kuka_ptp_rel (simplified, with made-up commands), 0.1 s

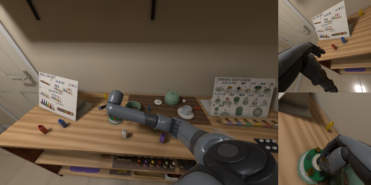R joints 38 28 -44 98 19 -83 55, 619 -73 77, -6 -1 -100, 100 -1 -6, 12, tips 17 31 123, 25 60 125, 6 59 124, -14 43 56. L joints -6 57 37 135 67 -99 20, 426 428 292, 0 1 -100, -100 0 0, 96, tips 17 13 122, 29 -106 123, 6 -107 125, -18 -107 121. Torso joints 704. Base. Head -25 38. Camera 128 -37 611, 71 -33 -62, -43 -90 0

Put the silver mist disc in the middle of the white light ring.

R: PTP_REL {A1 -0.56, A2 0.22, A3 -0.13, A4 0.48, A5 -0.81, A6 0.65, A7 0.35}
R: GRIP(0.0)
R: SET_index({index_x 0.0, index_y -1.2, index_z -0.3})
